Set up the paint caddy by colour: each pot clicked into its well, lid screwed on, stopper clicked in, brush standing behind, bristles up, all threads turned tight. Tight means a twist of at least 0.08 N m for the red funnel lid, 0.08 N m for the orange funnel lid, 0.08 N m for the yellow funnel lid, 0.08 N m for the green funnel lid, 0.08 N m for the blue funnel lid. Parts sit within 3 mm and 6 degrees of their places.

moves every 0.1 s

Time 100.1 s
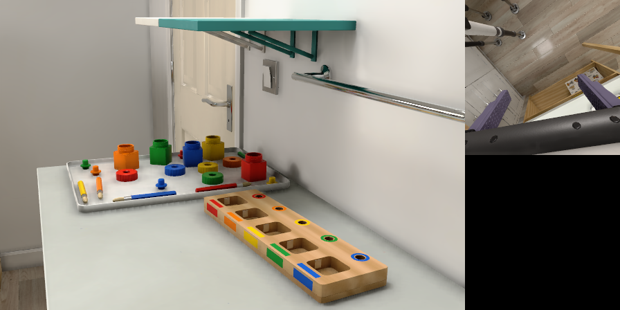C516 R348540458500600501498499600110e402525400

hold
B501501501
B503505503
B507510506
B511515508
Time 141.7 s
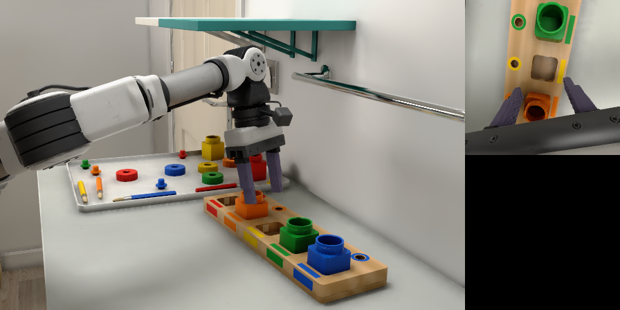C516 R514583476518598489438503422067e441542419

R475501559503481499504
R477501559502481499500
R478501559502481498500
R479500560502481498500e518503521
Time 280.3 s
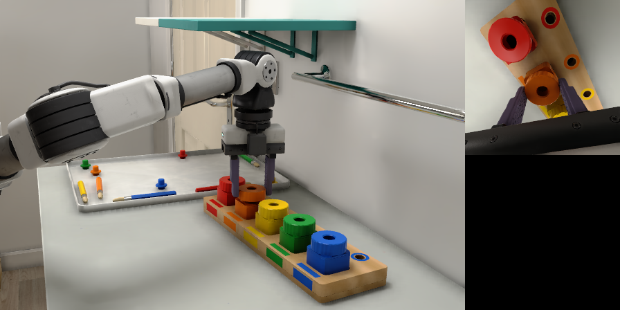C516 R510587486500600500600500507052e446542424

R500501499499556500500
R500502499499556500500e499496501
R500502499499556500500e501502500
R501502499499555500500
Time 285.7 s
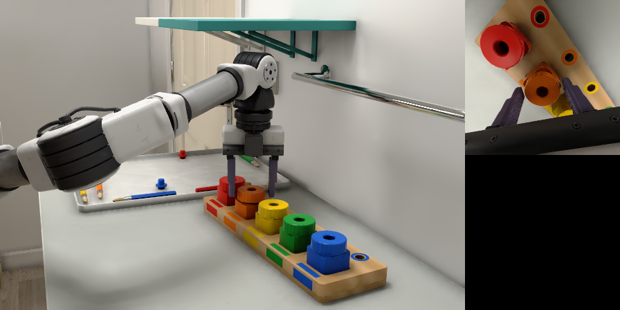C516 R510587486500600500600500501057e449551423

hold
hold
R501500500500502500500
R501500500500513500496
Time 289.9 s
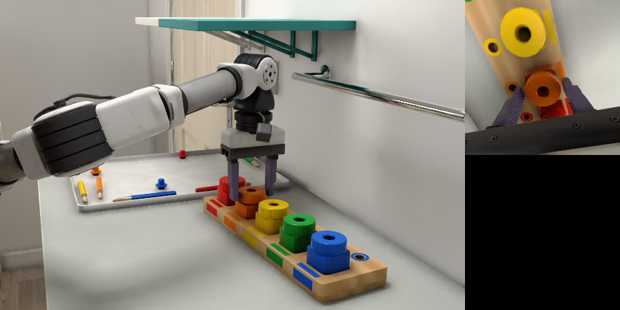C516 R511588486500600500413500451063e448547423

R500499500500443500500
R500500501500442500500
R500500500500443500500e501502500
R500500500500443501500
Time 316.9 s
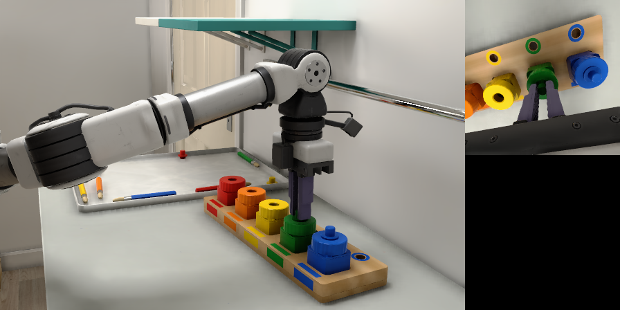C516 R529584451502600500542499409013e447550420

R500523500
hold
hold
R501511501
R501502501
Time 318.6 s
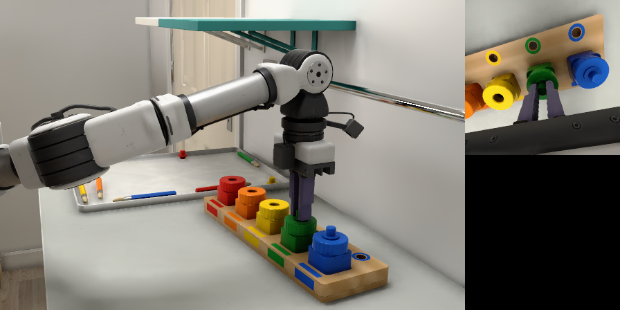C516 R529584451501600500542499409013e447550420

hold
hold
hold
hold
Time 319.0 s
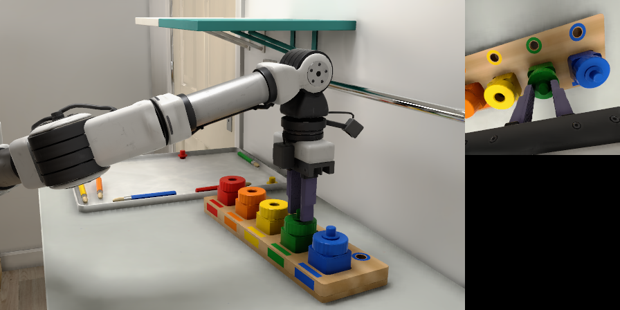C516 R529584451501600500542500409028e447550421

hold
R500495500
R500490500
R499487501
R496489503500499500500
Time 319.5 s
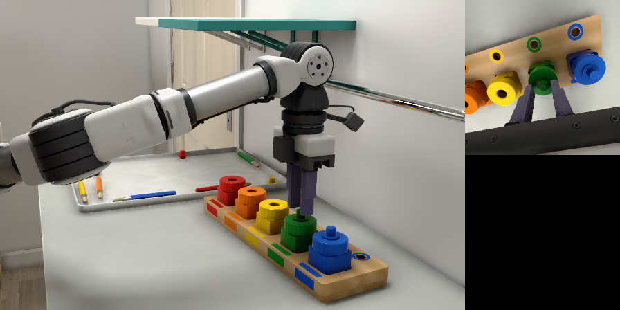C516 R529581451500600500542500409028e447548422

R486495509501497500500
R474503517502494500500
R460507526502491500500
R451508532503489501503
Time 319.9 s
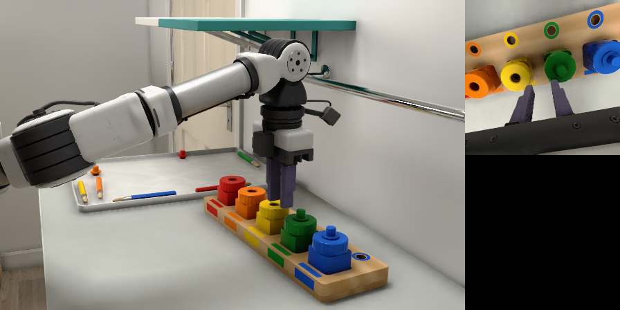C516 R519581458501600502549501413028e442548416

R446507535503488501500
R445506536503488500500
R444504536504487500500
R444503536504487500500
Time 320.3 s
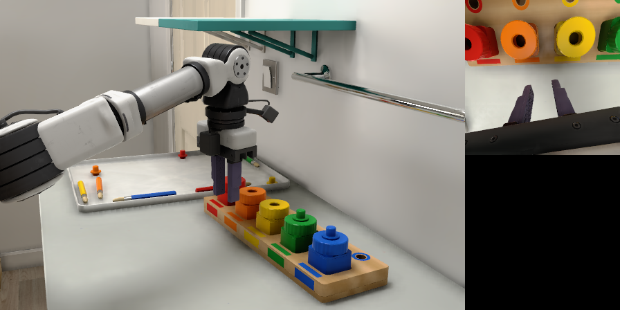C516 R496583472501600506564504423031e433550408

R445502537504488500500
R446501538503488500500
R447500539503488500500e502504500
R447499539503488500500
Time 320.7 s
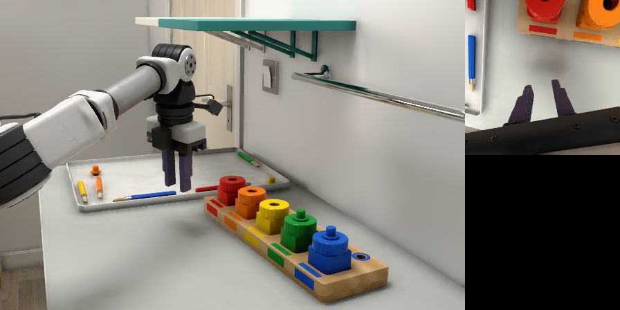C516 R473583487502599510576505436031e431551406

R448499541504487499500
R450498543504487499500
R452498545503488499500
R453499546503488499500
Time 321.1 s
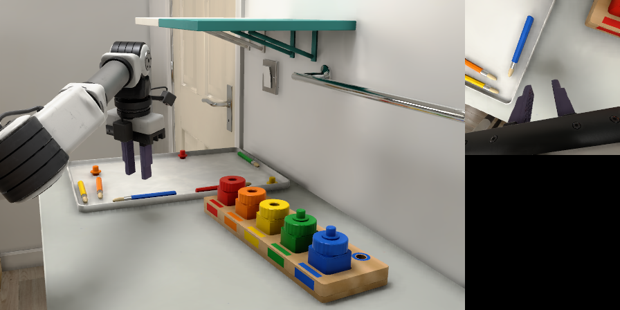C516 R452583505502599515587506451031e436549410

R455500548503488499500
R458500550503488498500
R461501553503488498500e537489550
R464502555504487498500e545503562
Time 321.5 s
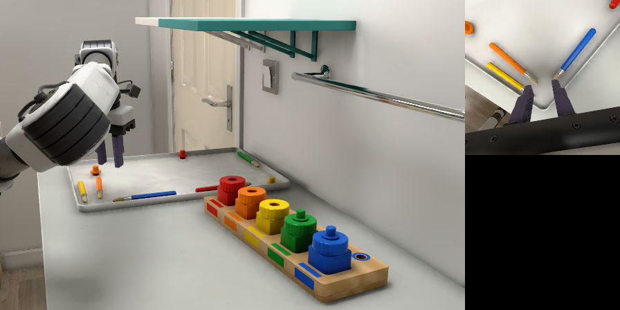C516 R434583525502598518594504467031e448541427

R467504557504488498500e542505570
R470505558503489497500e536506576
R473506559503490497500e525502578
R478508559503491498500e519508576
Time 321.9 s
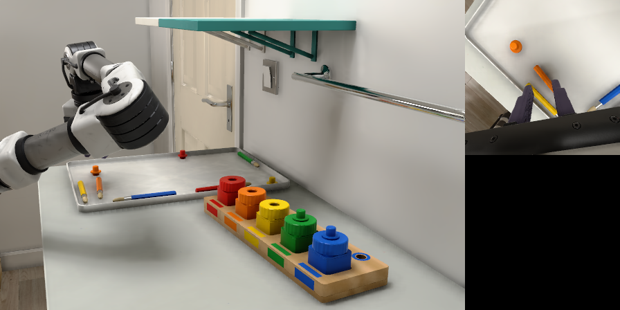C516 R421585550502597523599502483031e463543458

R483511553502493498500e512508565
R487514544502495499500e504505551
R493513528e501503529
R497510514501499499500
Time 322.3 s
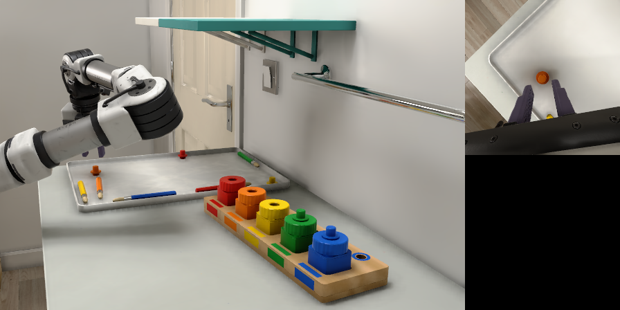C516 R414590568502597525600501491031e466545480

R500505505
hold
hold
R501504500
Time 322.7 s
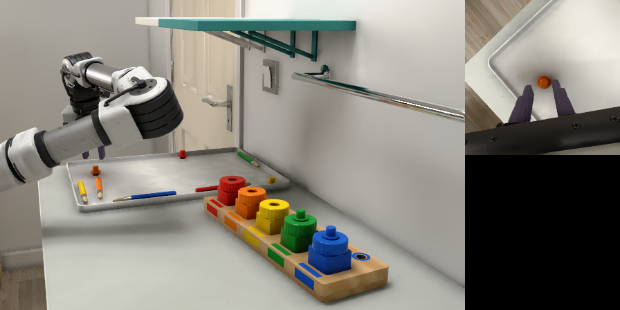C516 R414591569502597525600500491031e465545481

R501509501
R501514501501500500500
R501517501
R501515500
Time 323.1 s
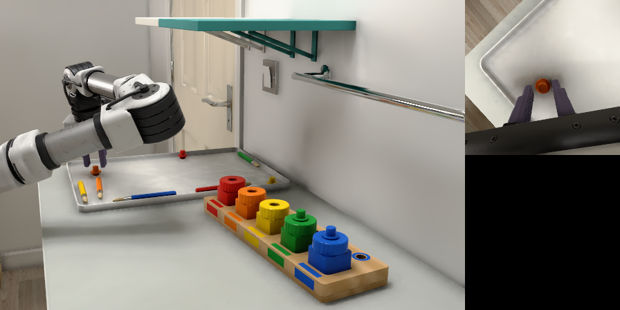C516 R415598569502597526600500491031e466548481

R500510500
hold
R500501500
R500500500500500500477
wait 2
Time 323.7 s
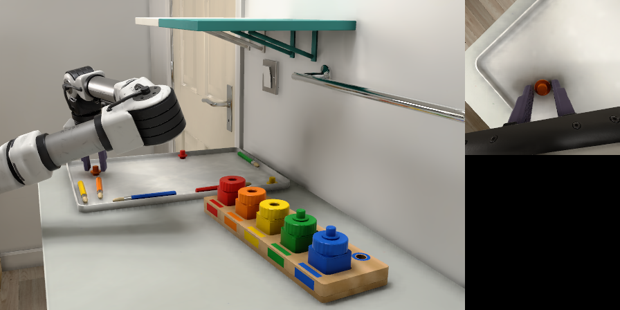C516 R415599569502596526600500491031e467549481

hold
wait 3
R500500500500500500494
hold
hold
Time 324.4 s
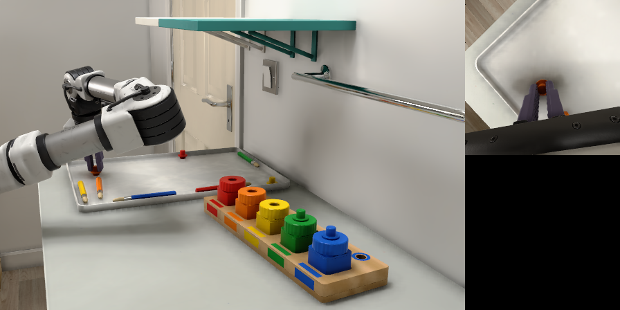C516 R415599569502597526600500491013e467549481

R500494500
R501487498
R504480490
R509477479
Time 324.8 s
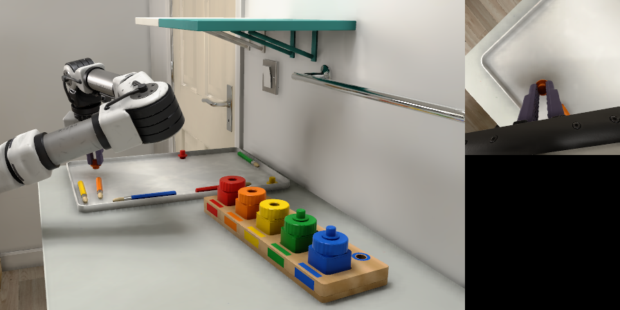C516 R416593567502596526600500491013e466547479

R515479463
R519483451500500501500e498513445
R522488444e496522435
R523491442e491526434
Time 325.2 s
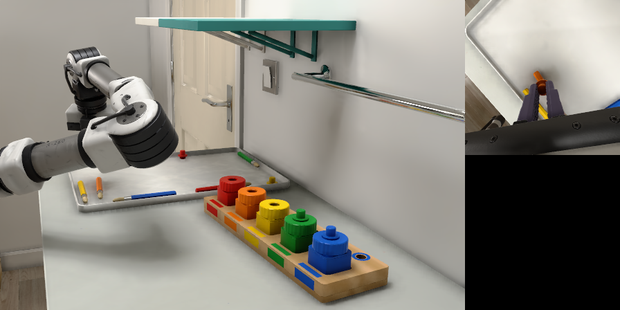C516 R425586546502596527600500491013e465552457

R524493441
R525495441
R528496442
R530497444e464522438
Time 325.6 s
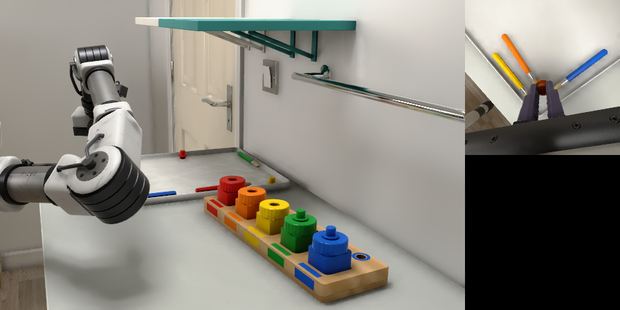C516 R436584521502596527600500491013e457564430

R533498446e453508438
R537498448500500500500e448500445
R541498452e454500458
R546498456e460496468
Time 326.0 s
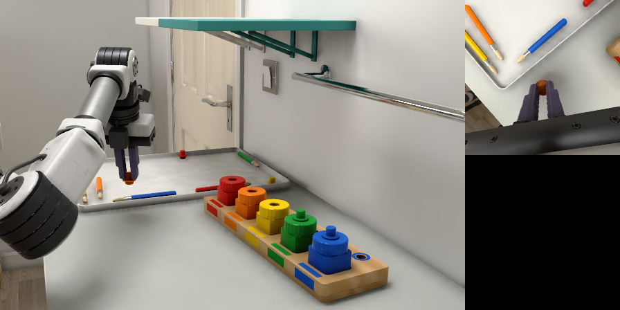C516 R452583500502596526600500491013e438567406

R551498462e474494482
R554498468e483486491
R558497475e497487500
R562495481500500499500e511492509
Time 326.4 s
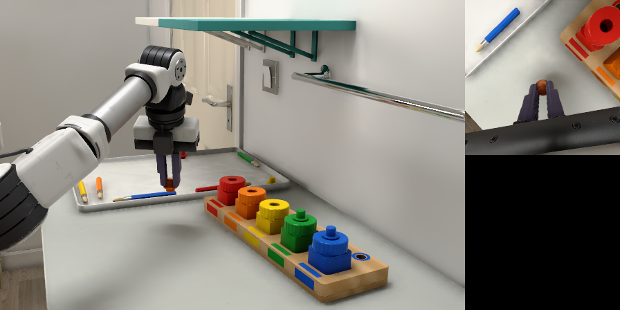C516 R475582487501597526600501491013e430563401

R564494489
R564494495
R561494500
R556495504
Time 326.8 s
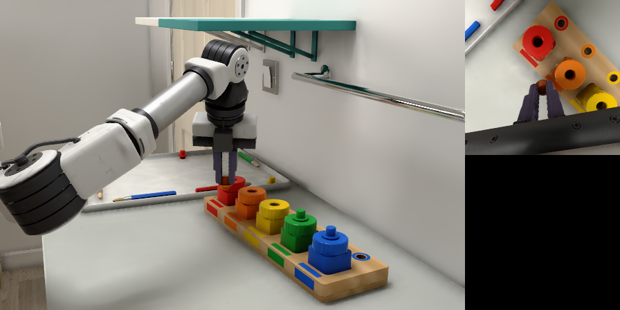C516 R501580485501596527600502491013e440561410

R541496505
R526498505
R512500503
hold
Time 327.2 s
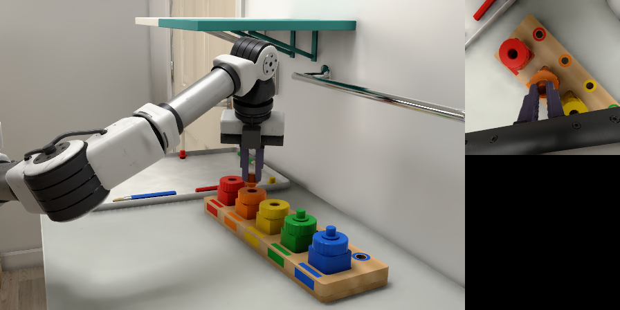C516 R510579486501597526600501491013e447559417

R501500502500500499500
hold
R500500501
R500501500
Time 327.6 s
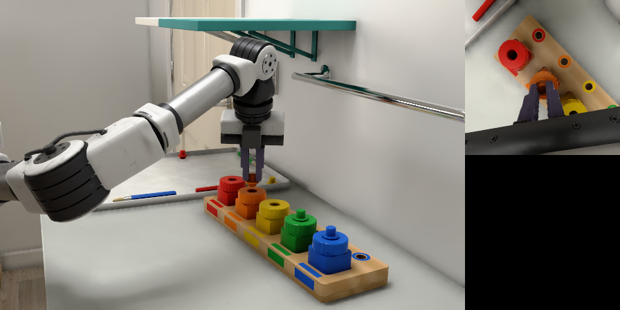C516 R511579486502596526600500491013e447559417

R500502500
R500505501500500499500
R500509501
R501512501
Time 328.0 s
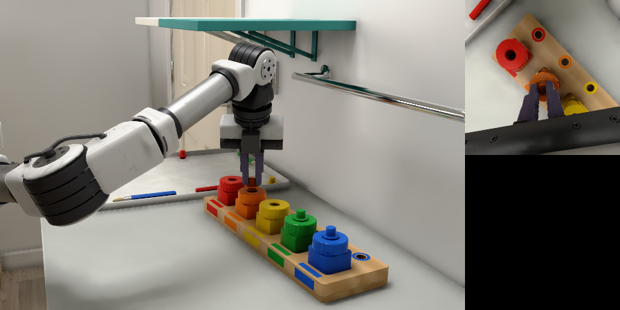C516 R511581486503596526600499491013e446560416

R501513501
R501518501
R501523502
R501523505
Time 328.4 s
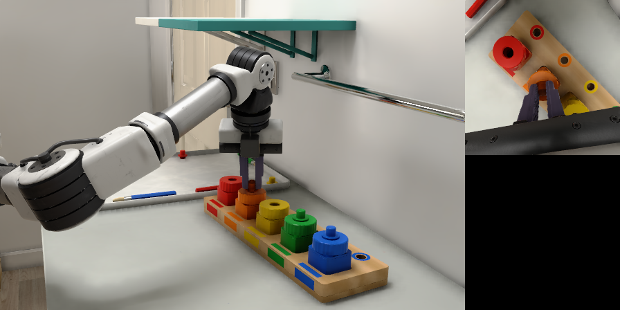C516 R511583485505596527600498490013e446562415

R501524506
hold
hold
R501512505
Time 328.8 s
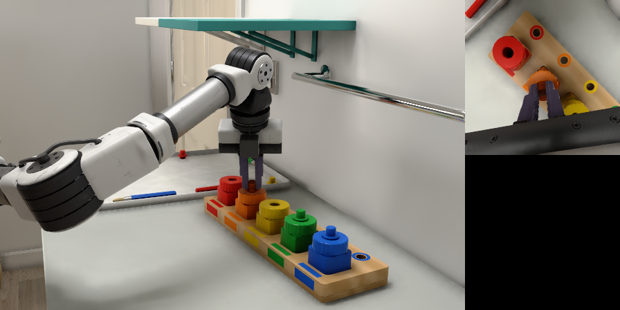C516 R511583485505596527599497490013e446562415

R501502504
R501498504
R501497504
hold
